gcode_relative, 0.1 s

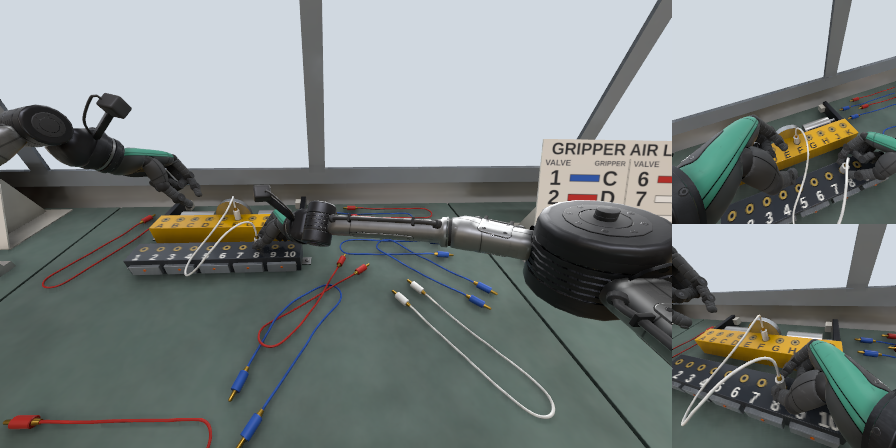R 634 153 63, 4 69 -72, 100 0 5, 5, tips 18 33 124, 16 61 125, 7 45 63, -10 43 56, -22 42 51. L 654 280 173, 0 -47 -88, -100 0 0, 17, tips 15 -24 124, 15 -69 126, 6 -44 74, -10 -40 66, -21 -39 59. Base. Camera 193 -4 425, 81 -4 -58, -4 -100 1

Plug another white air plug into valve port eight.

T1 G91 G1 X-0.1 Y-5.4 Z12.5 A-0.5 B0.1 C0.0 S17.5
T1 M100 (thumb) -1.6 -5.0 0.2
T1 M100 (index) -0.5 3.9 0.2
T1 M100 (middle) 0.0 -0.5 3.5
T1 M100 (ring) 0.1 -1.6 2.1
T1 M100 (little) -0.3 -1.2 2.4
T2 G91 G1 X-3.4 Y-2.3 Z4.1 A3.9 B-0.2 C-1.0 S17.4
